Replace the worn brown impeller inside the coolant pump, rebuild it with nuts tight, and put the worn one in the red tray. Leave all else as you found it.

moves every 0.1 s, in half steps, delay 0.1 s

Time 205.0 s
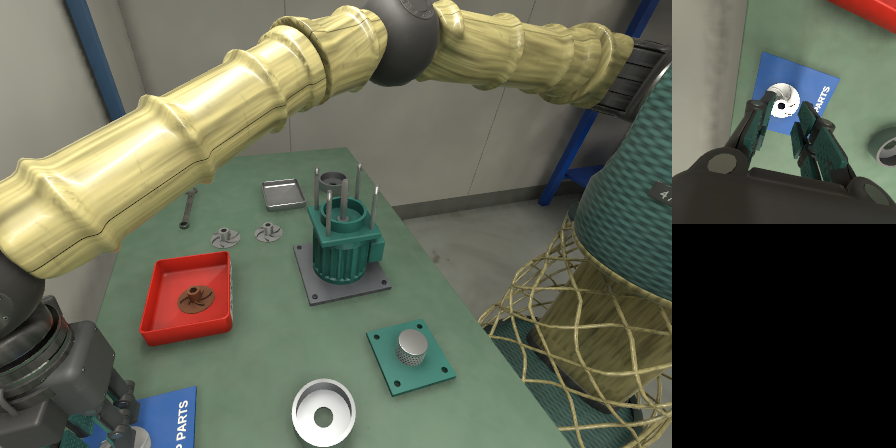C538 R444599278499600501595500531032e522517367

R498524496500504500500
R496550494500508500500
R498556496
R498540500
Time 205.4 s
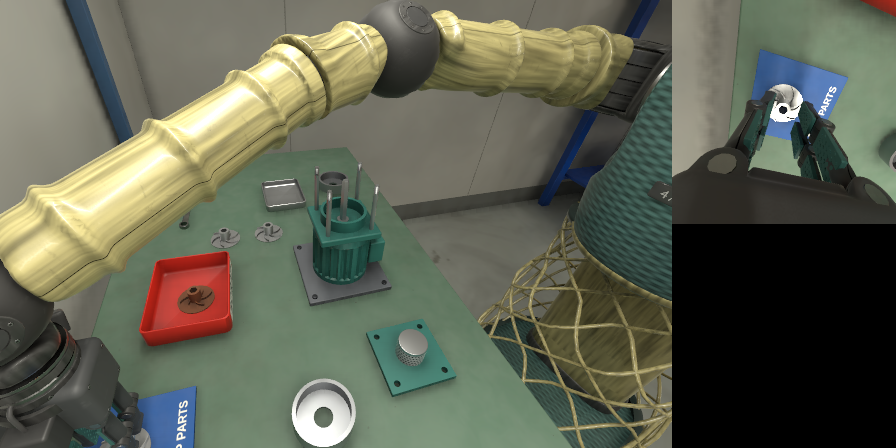C538 R443607277500600502596500528032e522522364

R500518502
hold
hold
hold
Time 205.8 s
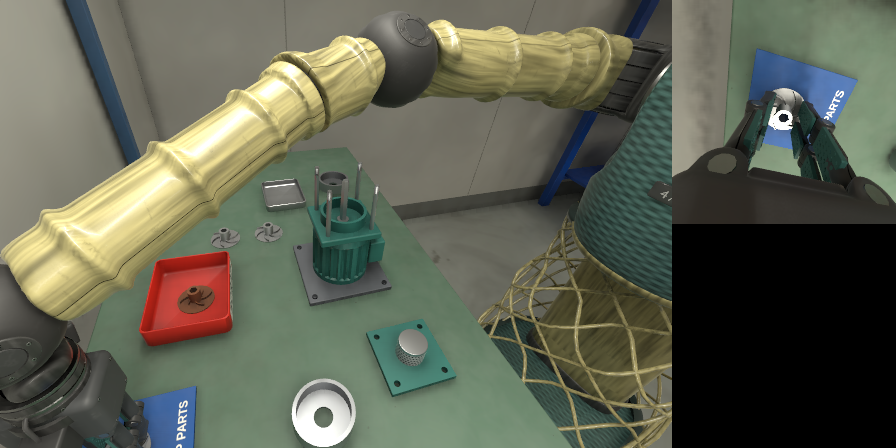C538 R443610277499600501596500528032e522523364

hold
hold
R500500500500500500468
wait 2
R502498498
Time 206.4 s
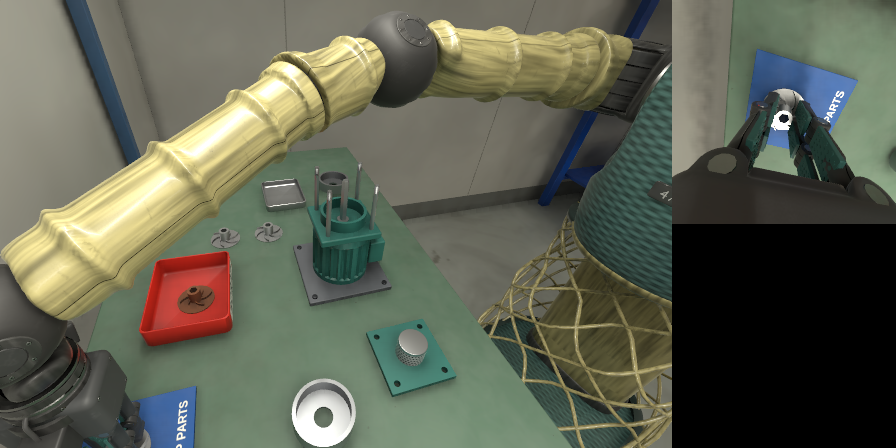C538 R443610278499600501596500528015e522524364

hold
hold
hold
hold
R500472500
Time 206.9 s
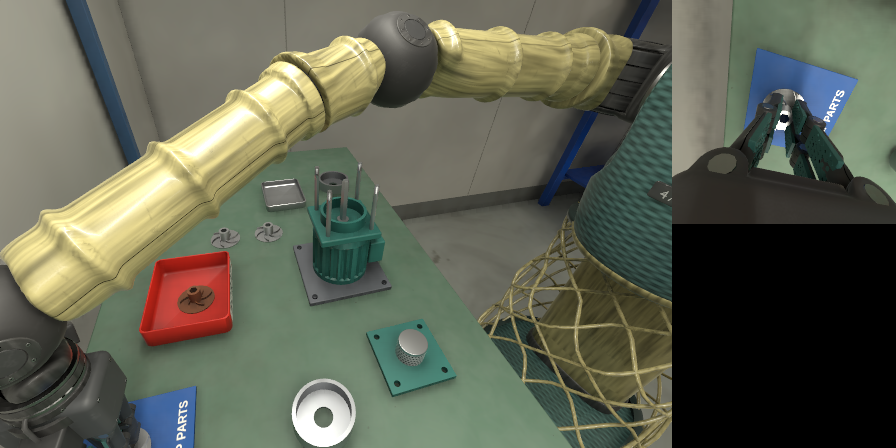C538 R443610277499600501596500528015e522524364

R500444500
R502414504e500456518
R507398507
R511396515
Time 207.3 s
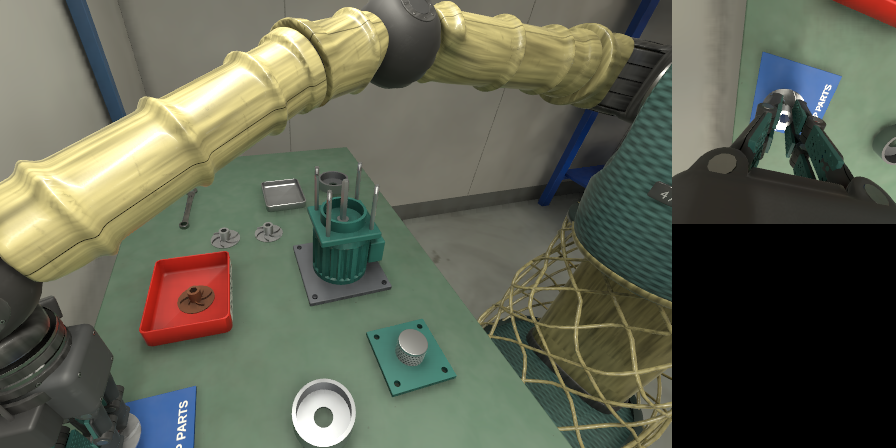C538 R444594278499600501596501528015e522514367

R520400522
R529406534500498498500
R536410545e498424574
R543420557e497430589
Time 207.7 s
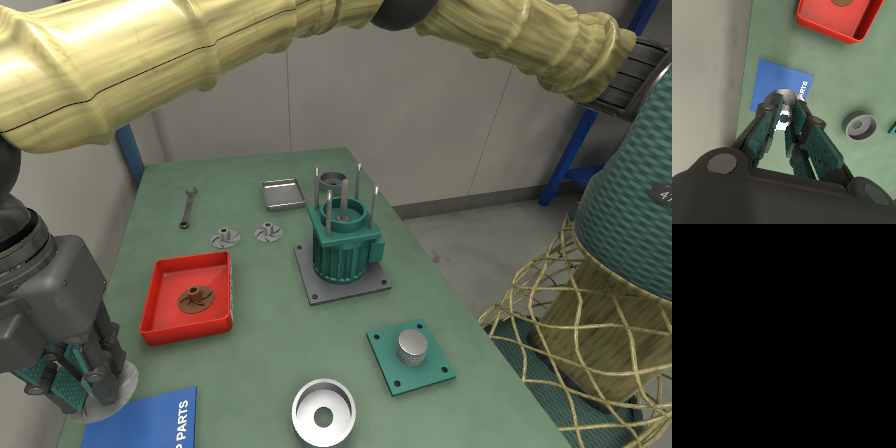C538 R449574285499600501596501528015e522497379

R550428566e502428596
R558438573
R565444581
R570454588
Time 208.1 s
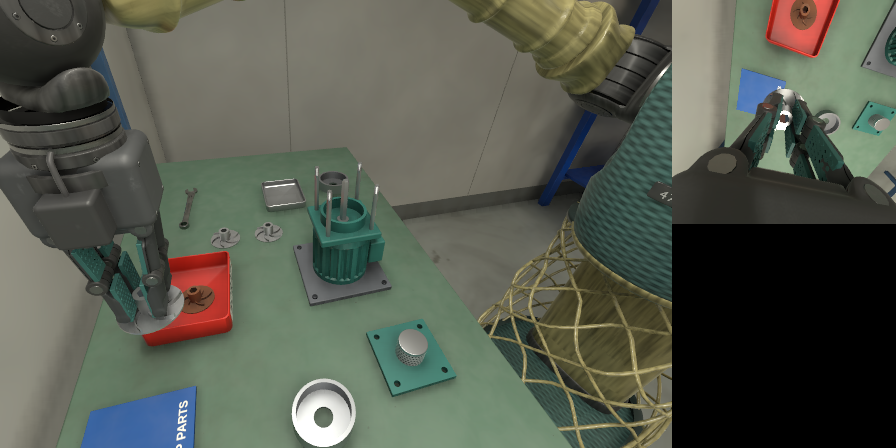C538 R461560300499600501596501528015e523481402

R572462592e518452617
R574470594500498498500e520462619
R574476594e524468614
R574482596e527472610
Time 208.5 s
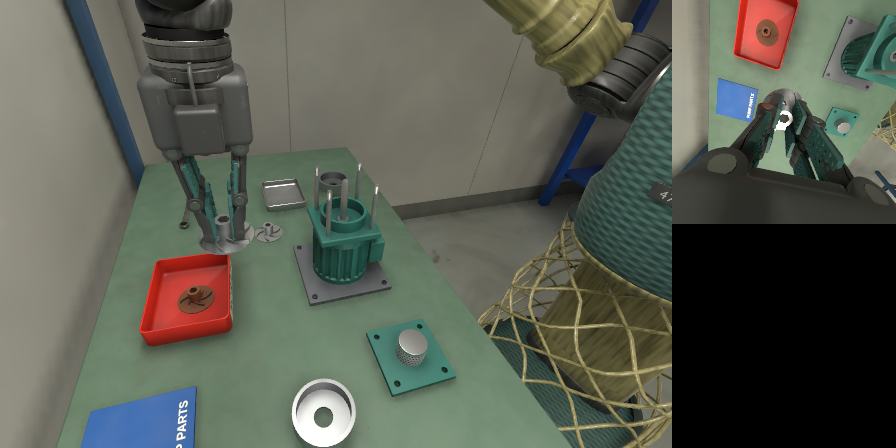C538 R477553320499600500596501529015e528471427

R576486596502500498500e531480610
R576492596e533488608
R576496596e535494607
R574498594e537500605
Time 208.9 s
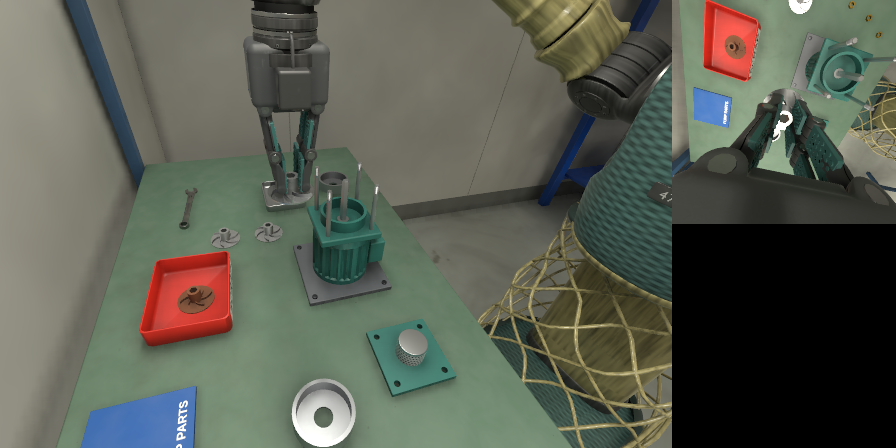C538 R493551341499600500596501529015e536468451

R572502590502498498500e536506599
R563510579e531512586
R550520564e524518568
R529528538
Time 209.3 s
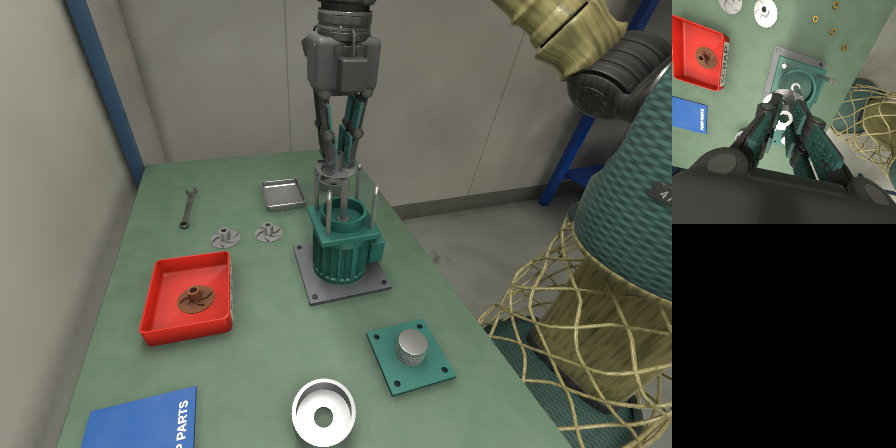C538 R506553358499600500595501530015e543470470

R515532517
R504520504
hold
hold
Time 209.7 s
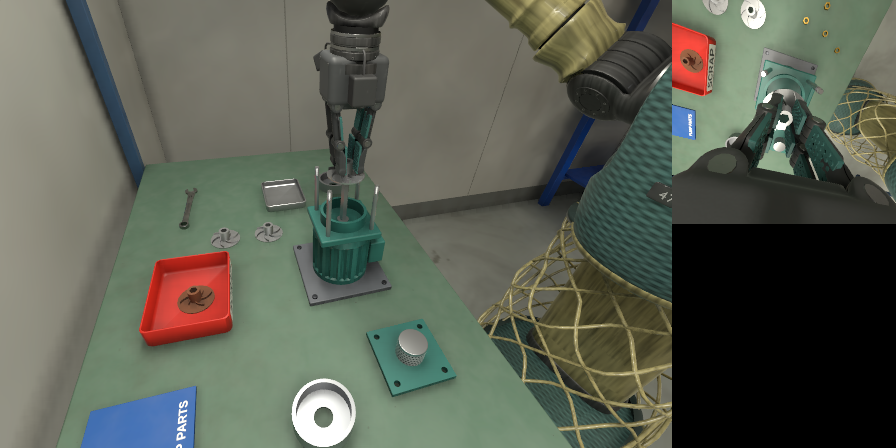C538 R508558361500600501595500530015e543472472

hold
R502502500
R502506500
R500512500
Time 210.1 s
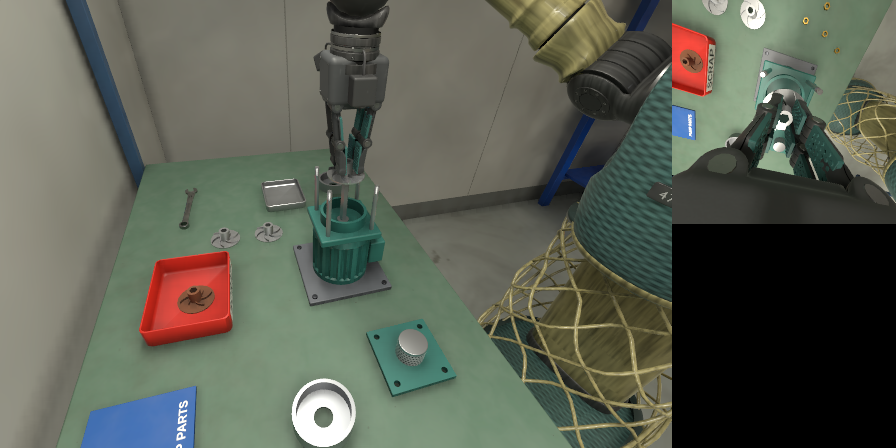C538 R508558361500600501595500530015e543472472

R500518500500498500500
R500518498500490500500
R502514498500482500500
R500506500500486500500
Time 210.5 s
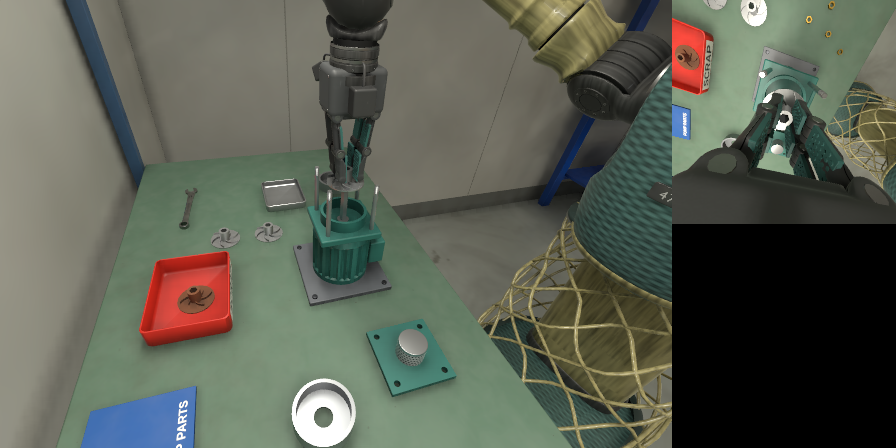C538 R508562361500600501593500537015e542473472

R500500500
hold
hold
R500516500e494510501
R500534500e488516499
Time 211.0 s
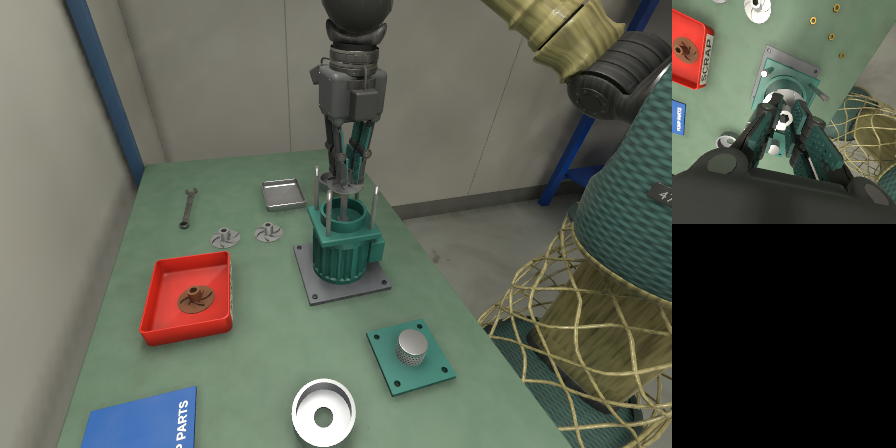C538 R508563361500600501592500539015e541474472

R500546500
R500548500
R500550500
R500548500
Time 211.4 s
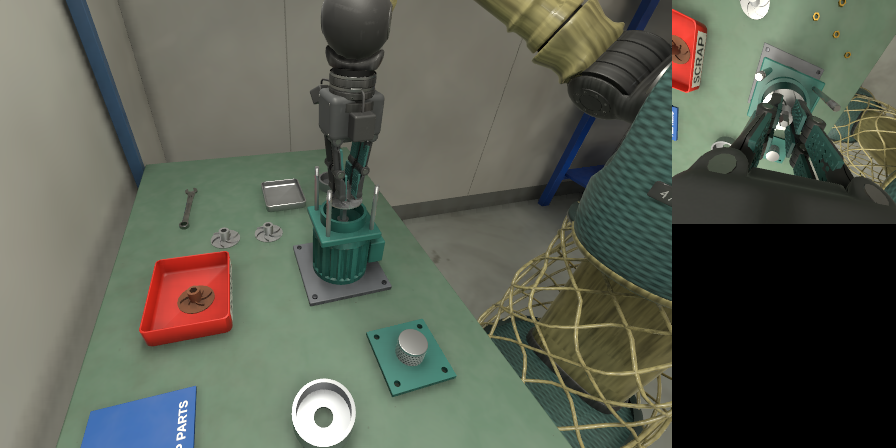C538 R508572361500600501592499539015e538477470

R500540500e490518497
R500530500
R500518500500510500500
R500504500500518502500
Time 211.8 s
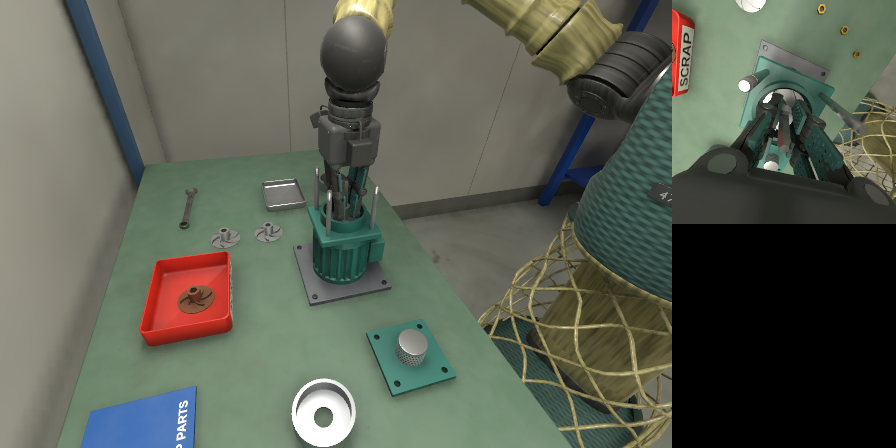C538 R508580361500600501592499538015e537480469

R500504500500514502500
R500504500500506500500
hold
hold
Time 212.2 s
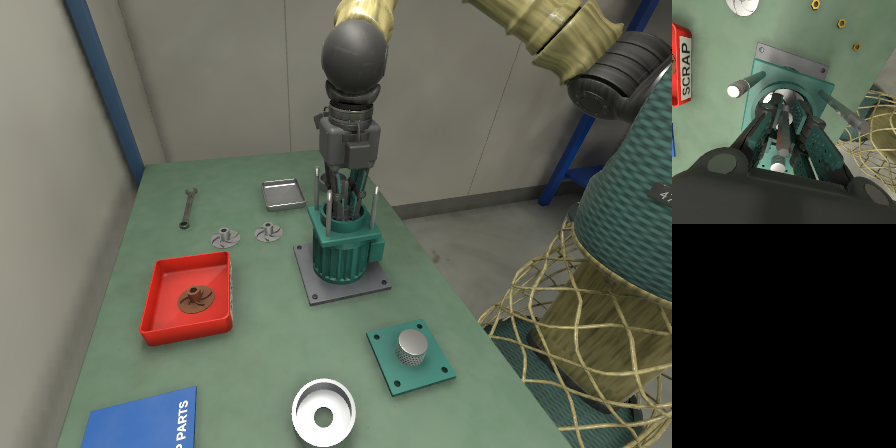C538 R508580361500600501595500530015e537479469

R500504500500500500510
R500504500500500500507
hold
hold
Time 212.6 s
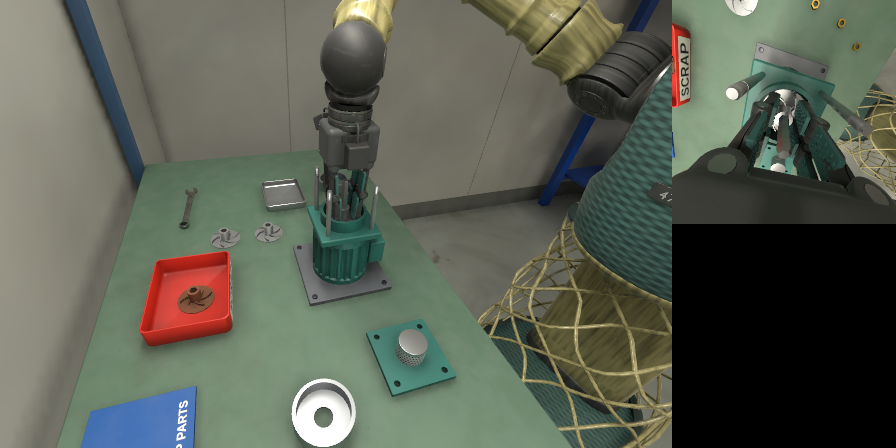C538 R508581361500600501595500530022e537479469

R502482498
R502456498
R502428500e517480513
R502408500e521476514
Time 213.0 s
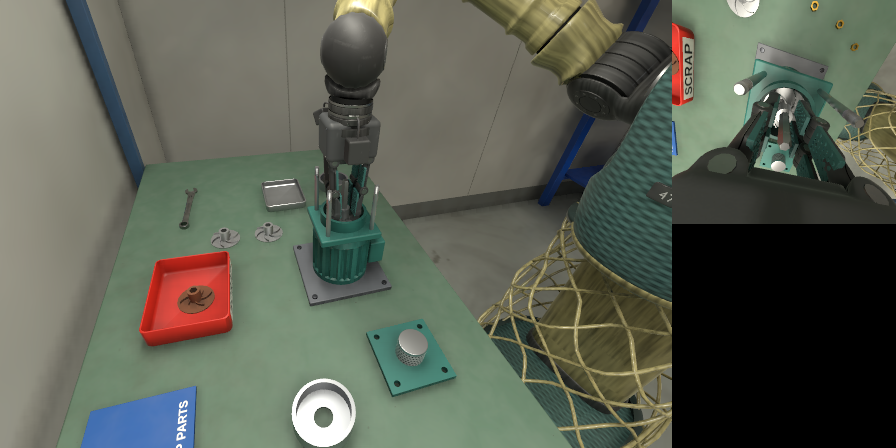C538 R508575361500600500595500530022e539477471

R500406496e521472508
R499420488e516472497
R499444464e501470468
R496466426e484468431
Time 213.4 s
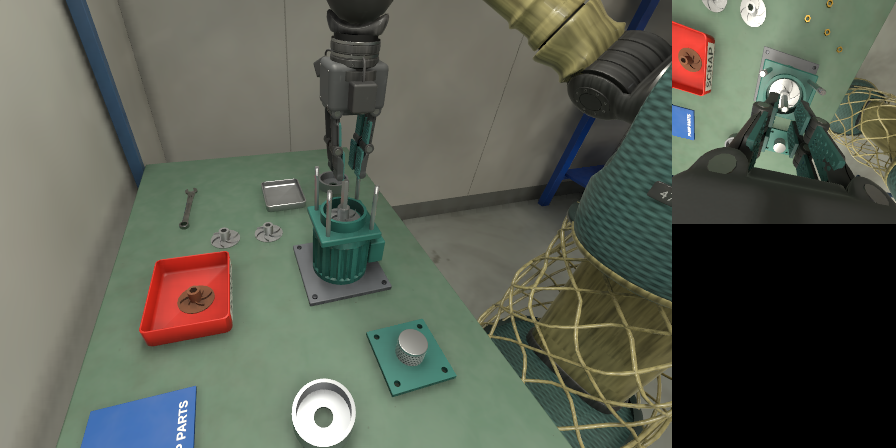C538 R508556359500600500595500530022e542470469

R493486396e471470398
R492498378e468476382
R492508376e468486378
R491516374e469494374
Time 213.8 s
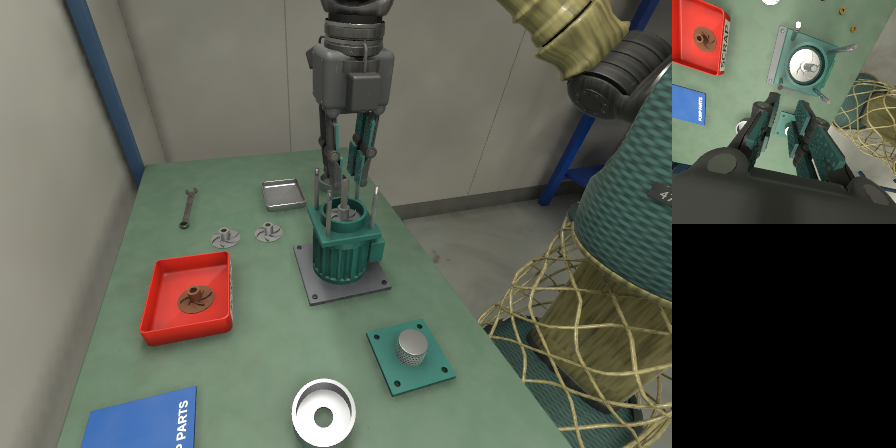C538 R506554337500600501595500530022e536465445

R490528376e471502376
R490538378e474512380
R493548390e477522390
R494560402e479530399
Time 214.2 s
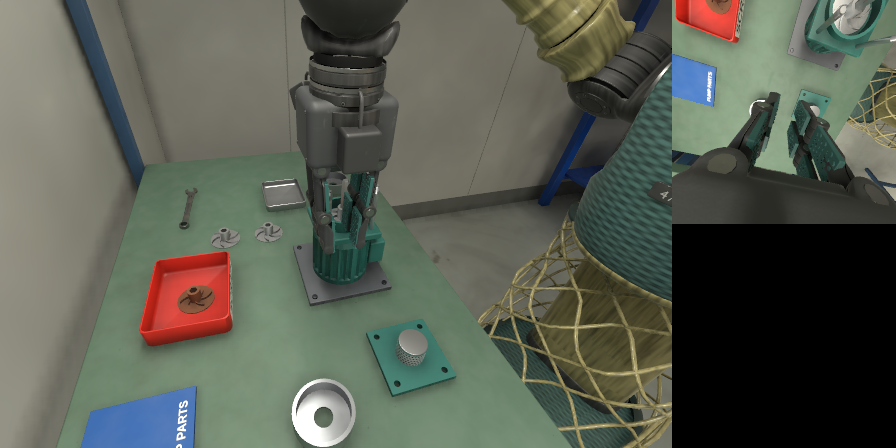C538 R504560310500600501595499530022e530467419

R493572416e478538411
R494586432e479544423
R496596448e481548437
R497600466e482550451
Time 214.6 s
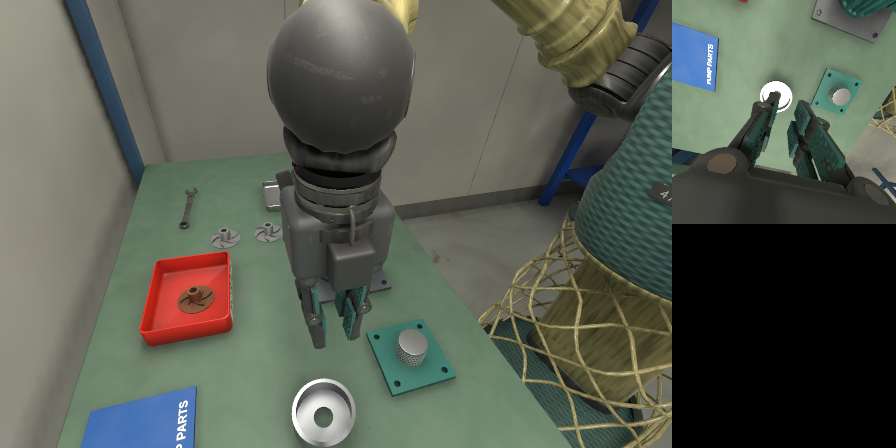C538 R503576293500600501595499530022e526476401

R498592480e483546465
R499576492e486536479
R500550500e491524489
R500522500e496512496
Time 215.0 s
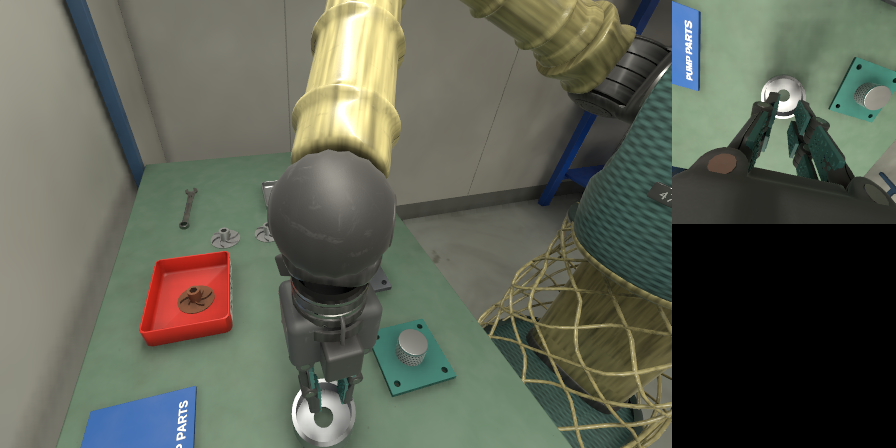C538 R503595289500600501595500530022e523484395

R500504500
hold
hold
R500508500500500500540
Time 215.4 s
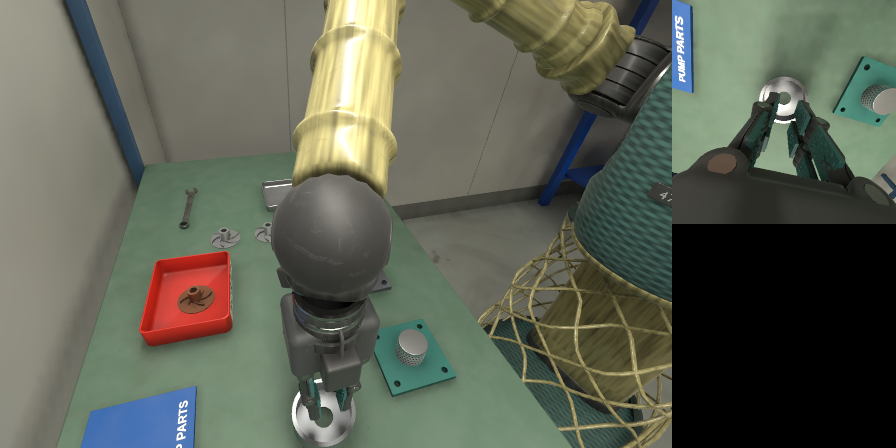C538 R503596290500600501595500531022e523485395

R500516500500500500540
R500520500500500500540
R500520500500500500540
R502520500500500500536
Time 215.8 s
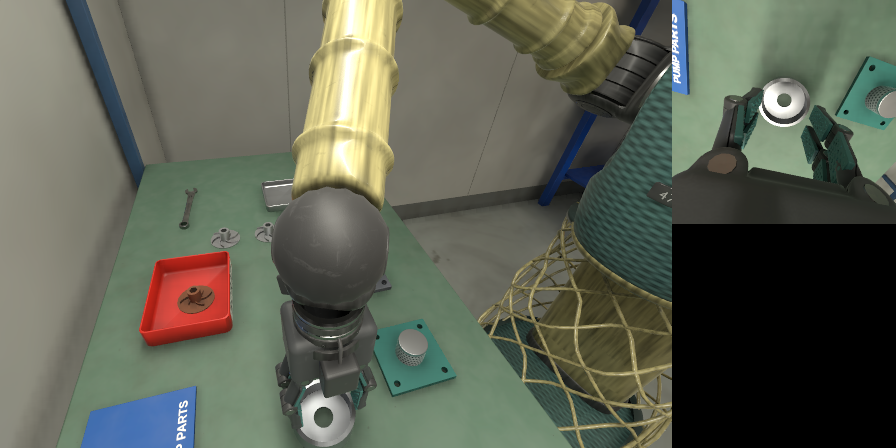C538 R503600290500600500595500531077e522486394

R502522500
R500522500
R500520500
R500518500e496510498
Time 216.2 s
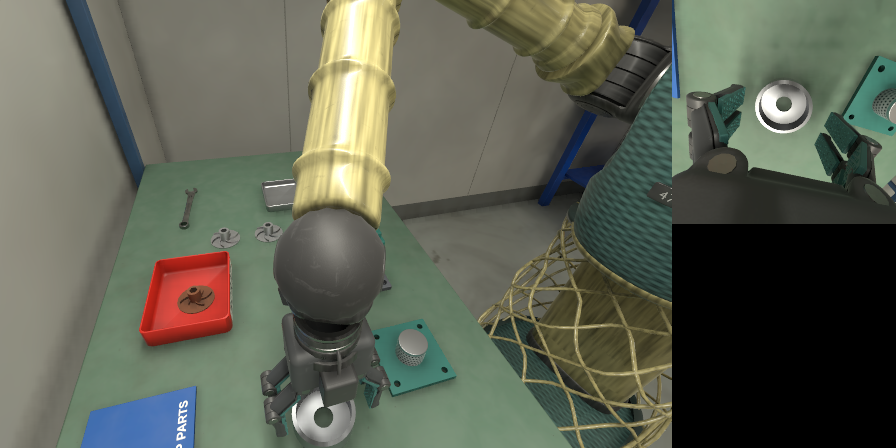C538 R503605290500600501595500530098e522488393

R500518500e494514499
R500520500e496514496
R500520500e498510494
R502520500e498510494
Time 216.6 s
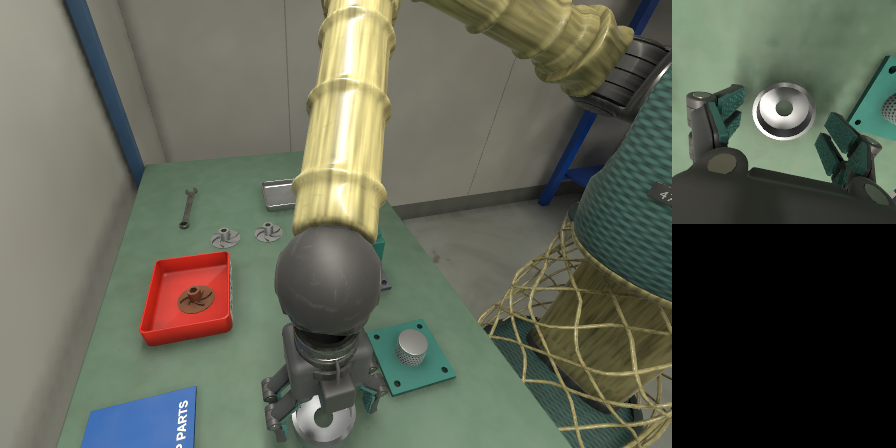C538 R503609290500600501595500531098e521491392

R500518500e496512496
R500520500
R500518500
R500512500
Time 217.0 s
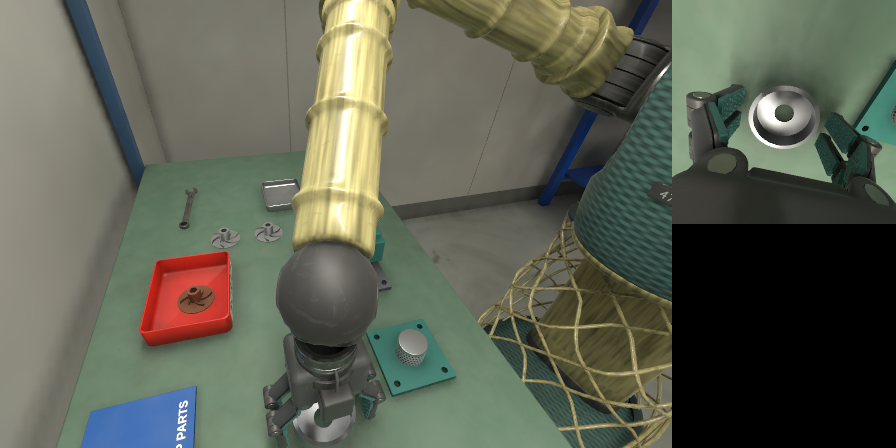C538 R503613290500600501595500531098e520493391

hold
hold
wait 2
R502500500500500500460
R502500500500500500460
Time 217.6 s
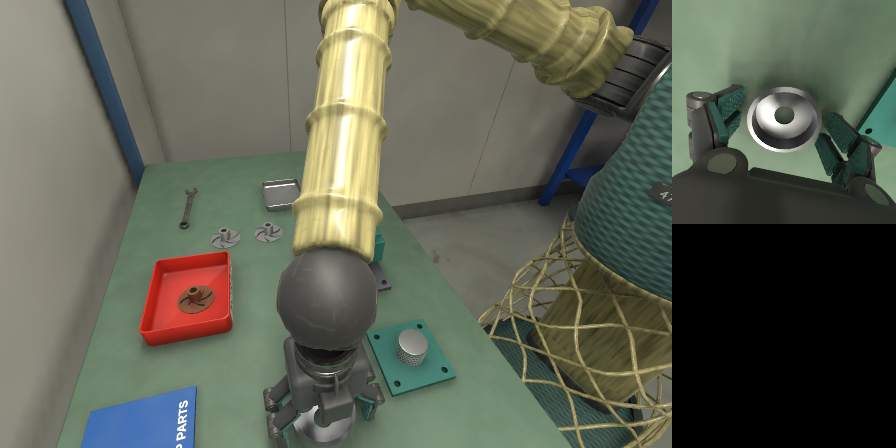C538 R503614290500600500595500531098e520494391

R500500500500500500460
R500500500500500500460
R500500500500500500490
R500500500500500500490
R500494500500500502490
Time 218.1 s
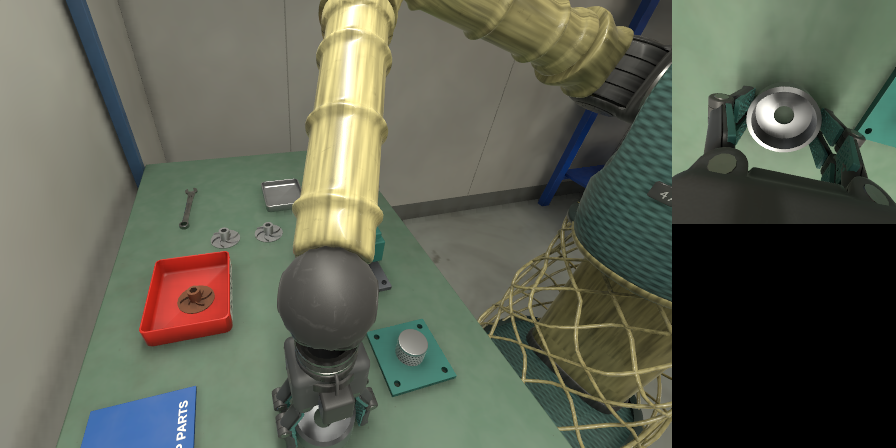C538 R503614290500600500595500531080e520494391

R500474500
R500446500e507474513
R500412502e510460525
R502390504e515448531
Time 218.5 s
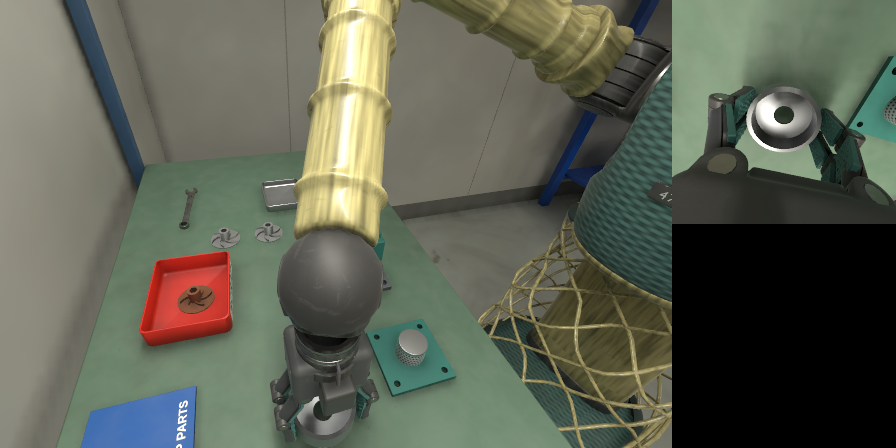C538 R503604290499600500595501530080e521488394

R503382512e519442537
R504382524e520442544
R503386538e521444556
R504396550e521448562
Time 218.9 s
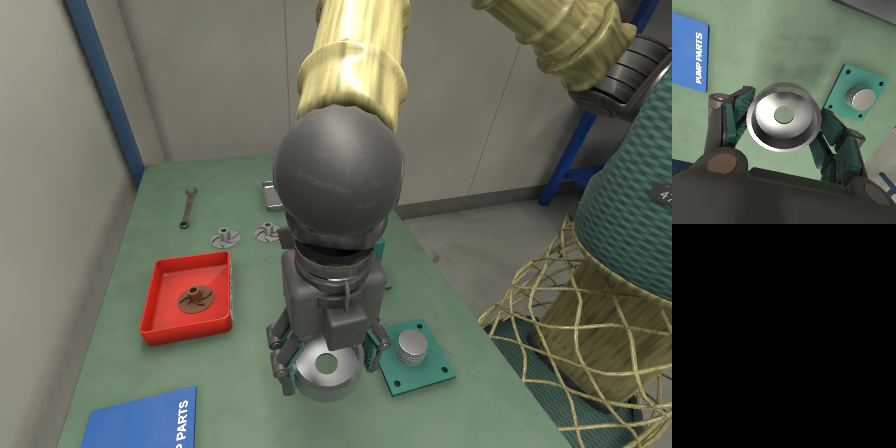C538 R503579295499600500595501530080e526476404

R507410560e520456571
R508420570e521462579
R507432582e521468587
R508442590e522476594
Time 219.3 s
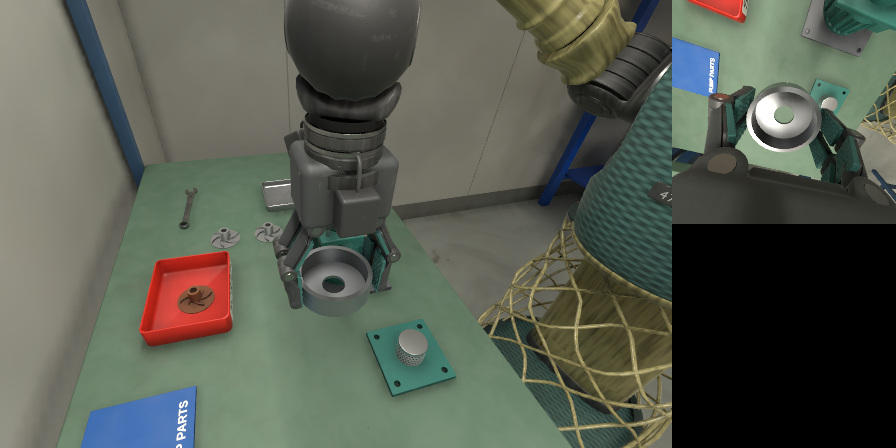C538 R504563310499600500595501530080e530467421

R508452600e523482602
R511462609e525490608
R512474615e528498612
R510482618e528510614
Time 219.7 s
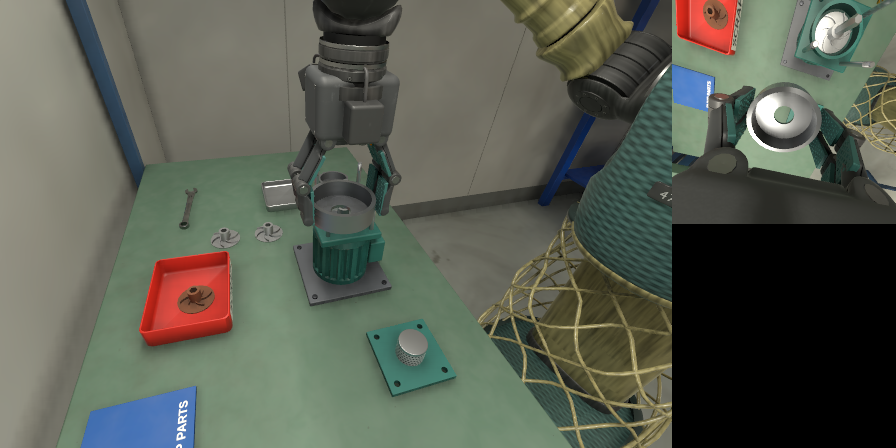C538 R506555333499600500595501530080e536465445

R510490614
R509498610
R510510592
R506520570e515528563
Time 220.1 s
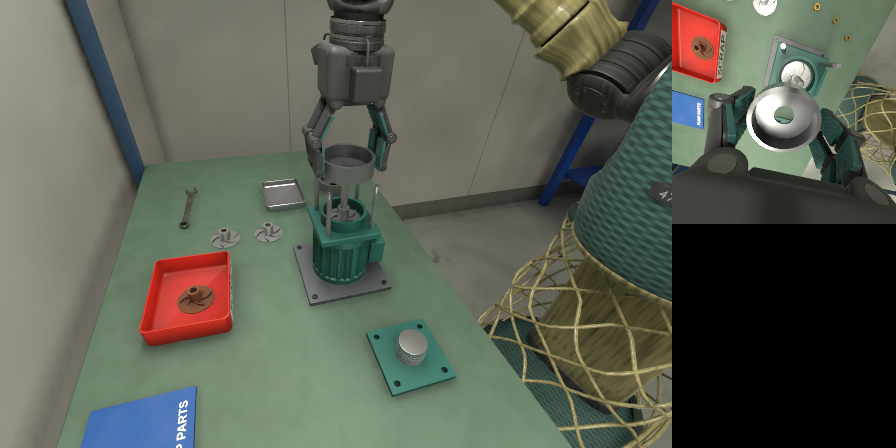C538 R508554355499600500595501530080e542469468

R503528538e503524534
R501532514
R502520502
R502504500
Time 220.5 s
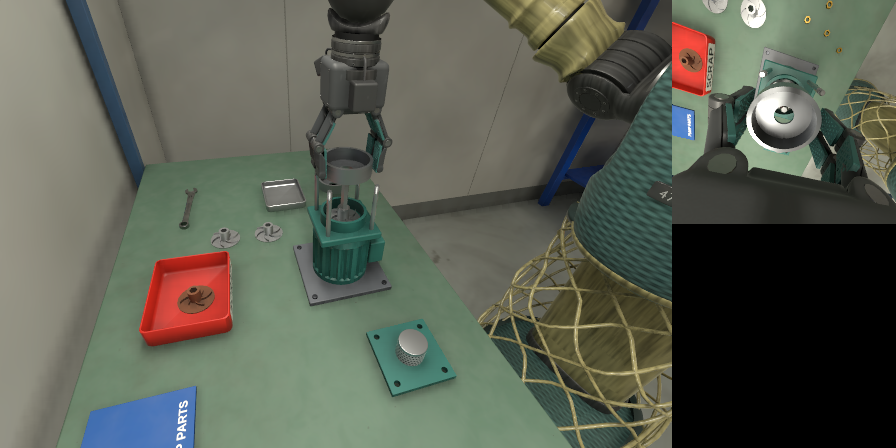C538 R508561360499600501595500530080e542473472

R502496500
hold
hold
R500500498
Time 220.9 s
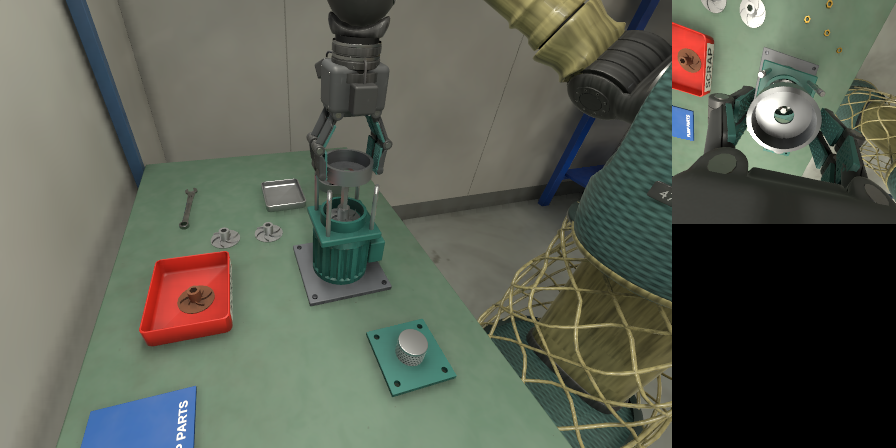C538 R508561361499600501595500530080e542472472

R500504500
R500518500
R500532500
R500540500
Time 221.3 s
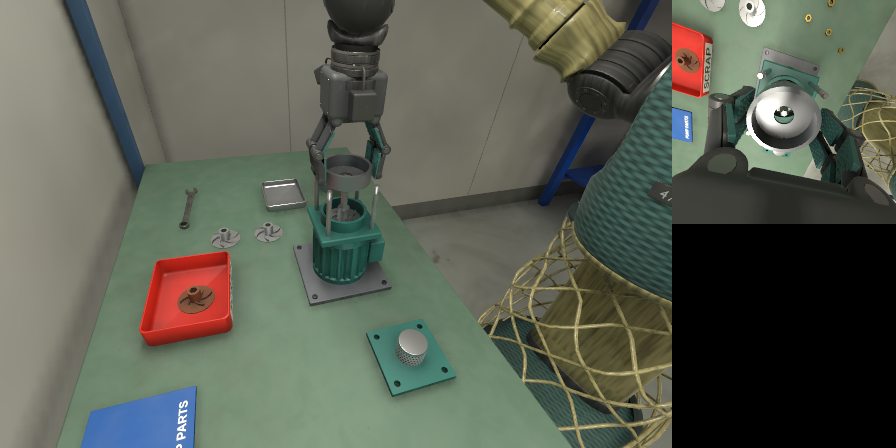C538 R508565361499600501595500530080e541473471

R502542498e488518495
R502542500e488518495
R502542500e487516493
R502536500e489514493
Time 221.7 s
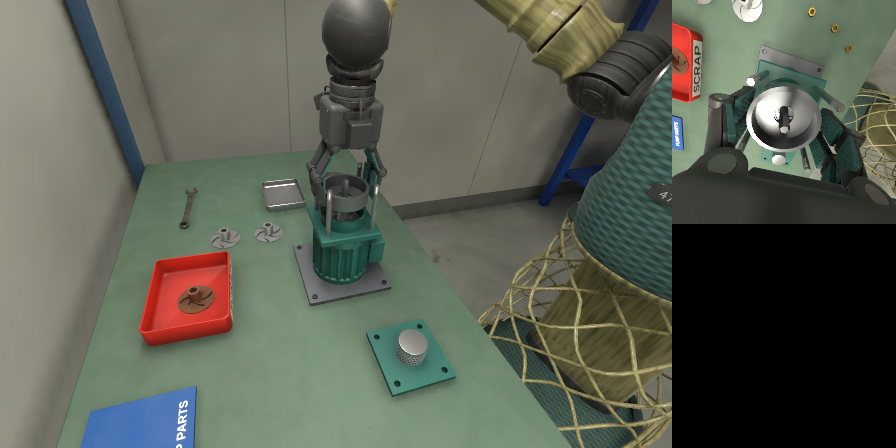C538 R508575361499600501595500530080e538477470

R502526500
R502512500
hold
hold
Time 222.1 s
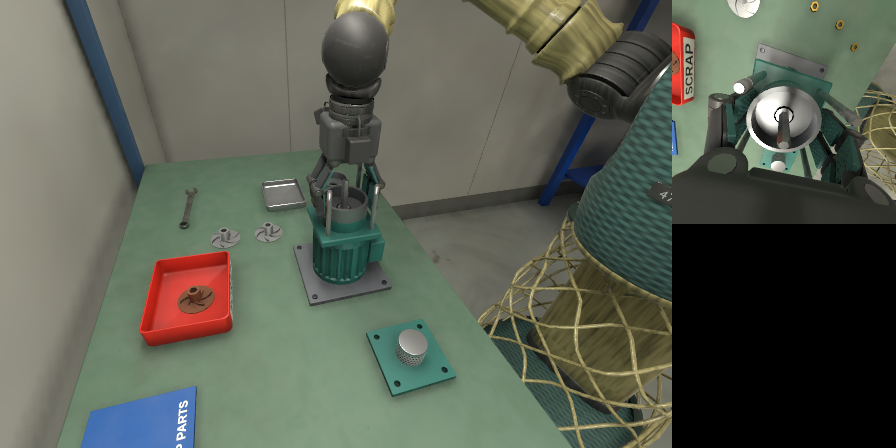C538 R508578361500600501595500531080e537478469

R500504500500502500518
hold
R500502498500500500500
R502498498
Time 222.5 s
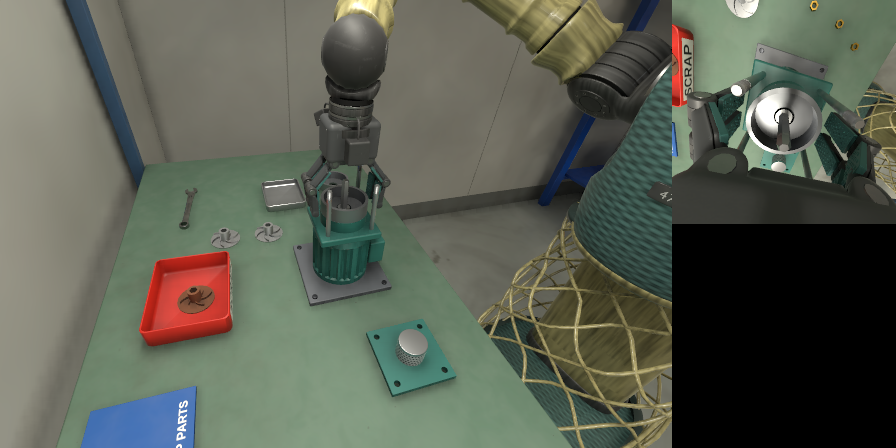C538 R508579361500600501595500530098e537478469

R502484500
R500458500
R500430498e517480511
R502412498e521476512
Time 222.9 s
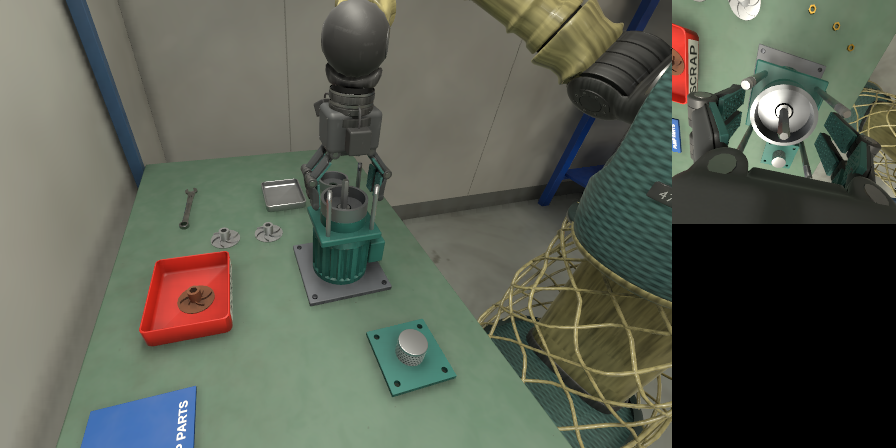C538 R508571361499600500595500530098e540476471

R498414500e521476510
R488424503e517480507
R463448511
R429472520
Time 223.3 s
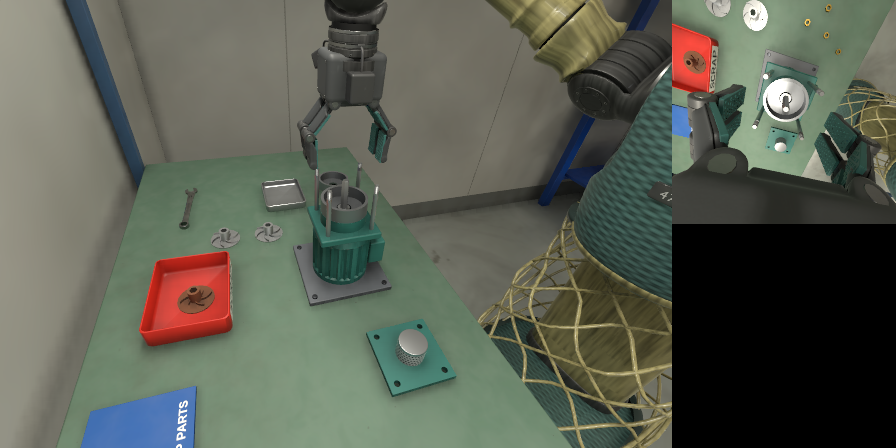C538 R505555362499600500595500530098e543472473

R402490528
R386502534e483522493
R384512534e477528490
R386522534e475528484
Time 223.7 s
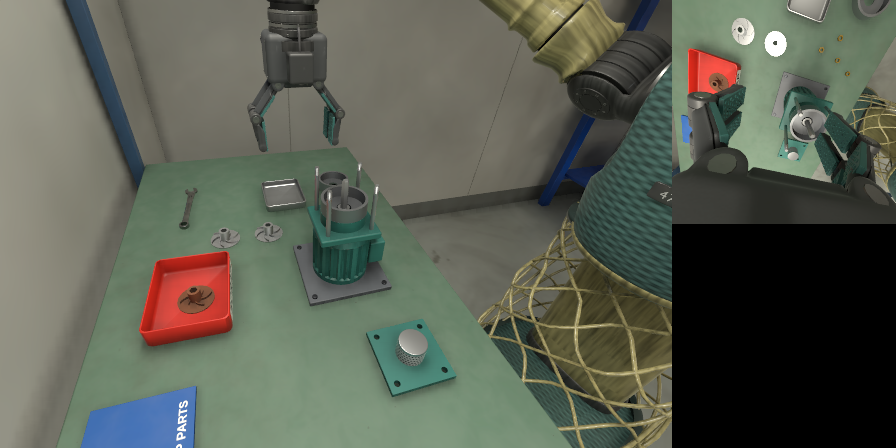C538 R482554368500600500595499530098e540476472

R392534533e474526480
R398546531e472530476
R410558528e472532476
R422570523e470536474
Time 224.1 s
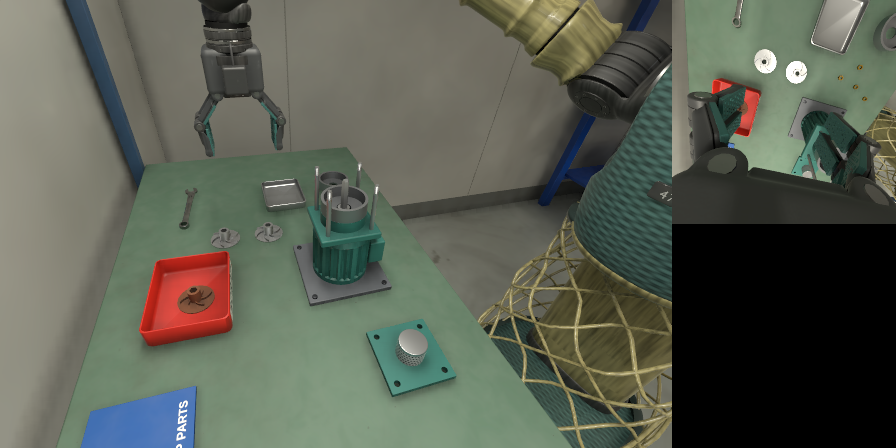C538 R460563375501600501595499530098e534482467

R435584518e470540476
R447596515e472544480
R461602511e474546482
R475602508e477544484
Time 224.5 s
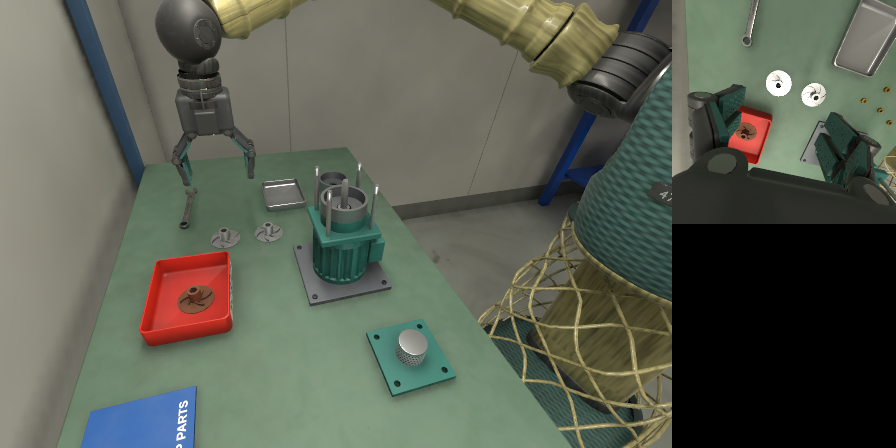C538 R448583379501600501595499530098e528492462

R486592503e481538488
R496576500e485532491
R500550500
R502522500
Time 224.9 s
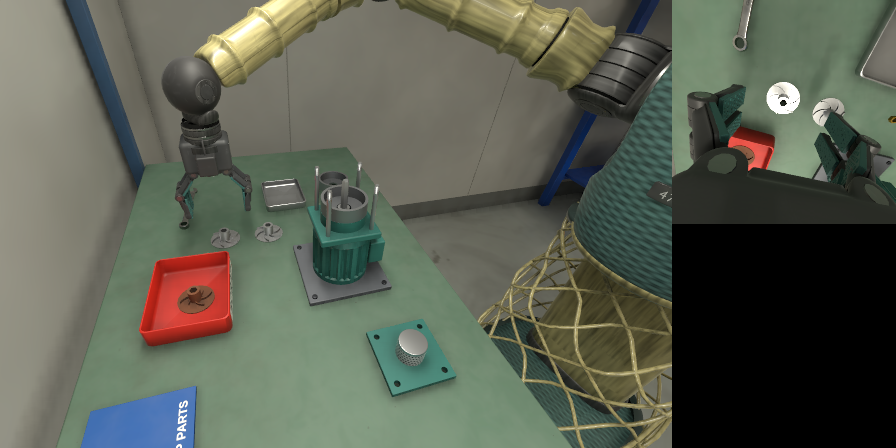C538 R446599380500600501595500530098e525498460

hold
hold
hold
R500506498500500500460
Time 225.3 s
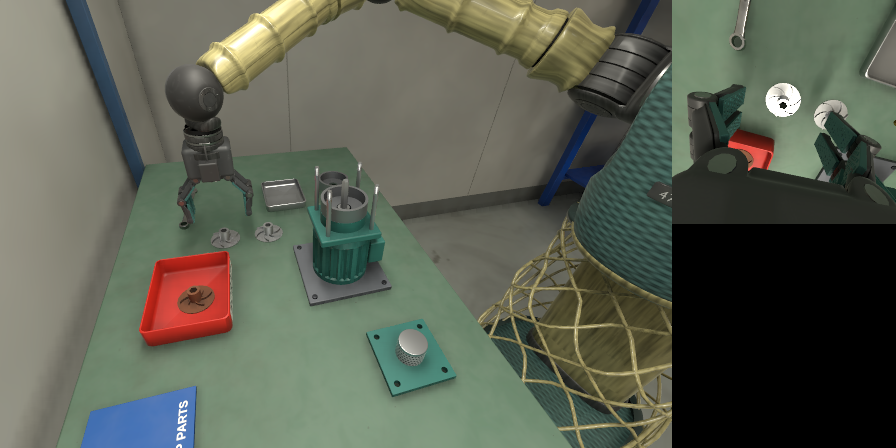C538 R446600380500600501595500530098e525499460

R500512498500500500460
R502514498500500500460
R502514498500500500460
R502514498500500500472
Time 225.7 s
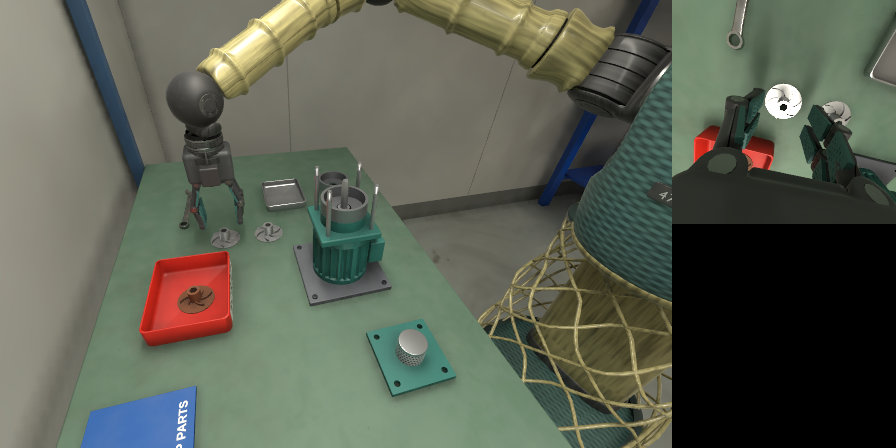C538 R446603379500600501595500530045e524500459

R500514498
R500512500
R502512500
R502514498
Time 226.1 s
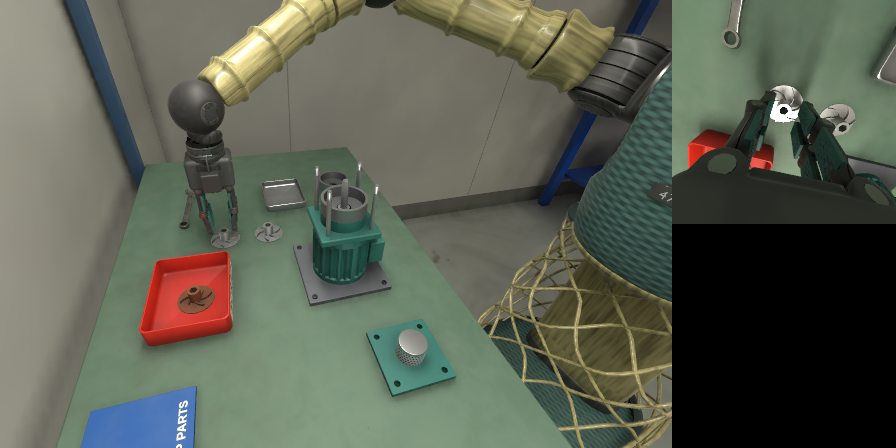C538 R446606380500600501595500530032e523501458

R500516498
R500514498
R502514500
R502514500
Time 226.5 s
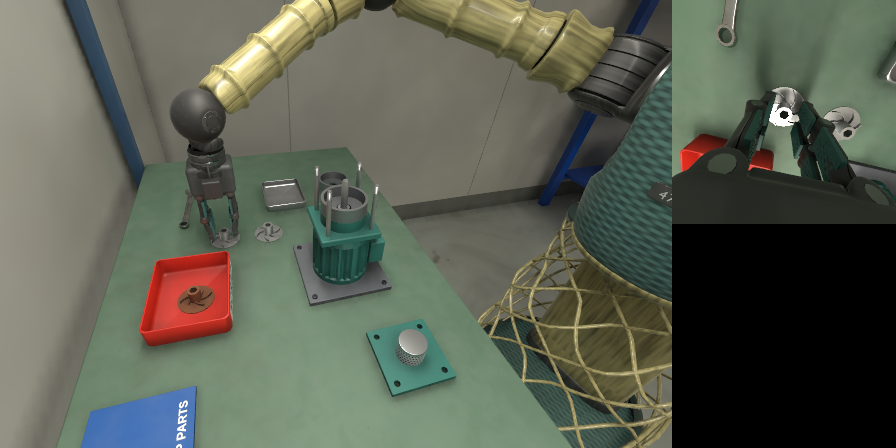C538 R446609379500600501595500530032e523502458

R502512498
R500506498
hold
hold
